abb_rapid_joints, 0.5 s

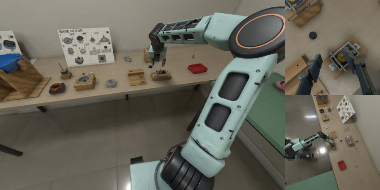R joints -131 -36 -110 94 -67 54 -117, 664 -71 127, 53 -21 -82, -38 -92 -1, 58. Torso joints 144. Base. Camera 0 125 502, 69 -9 -72, -12 -99 0
MoveAbsJ [-130.6,-36.2,-110.4,94.4,-66.7,54.3,-116.7], vmax, fine, tool0;
g_MoveTo 57.5;
Set_torso [144.5];
Set_base [0.0,0.0,0.0];

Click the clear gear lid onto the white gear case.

MoveAbsJ [-150.9,-40.3,-118.6,81.3,-67.8,72.2,-96.3], vmax, fine, tool0;
g_MoveTo 107.9;
